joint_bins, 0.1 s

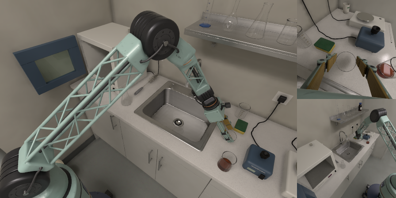R joints 24 49 95 104 -31 116, 855 -545 66, 18 -62 -76, -96 -28 0, 86. Torso joints 154. Camera 104 -490 856, 59 44 -67, 60 -80 1

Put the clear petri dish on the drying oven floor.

128 127 128 130 128 126 111 128
